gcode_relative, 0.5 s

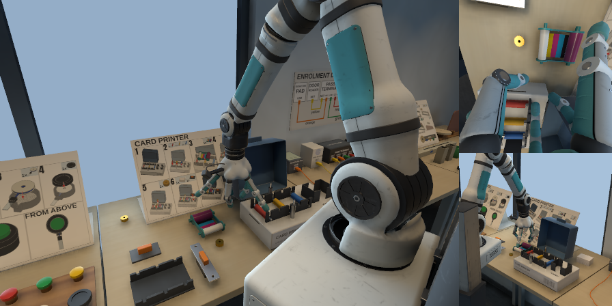R 462 -88 128, 4 -4 -100, 42 -91 6, 49, tips 0 -32 147, 109 -36 132, 19 26 147, -19 26 146, -112 -36 130. Base. Camera -18 434 567, 64 -67 -37, -72 -69 1

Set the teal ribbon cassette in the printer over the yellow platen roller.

G91 G1 X97.8 Y35.6 Z-51.2 A1.6 B2.4 C42.4 S48.9
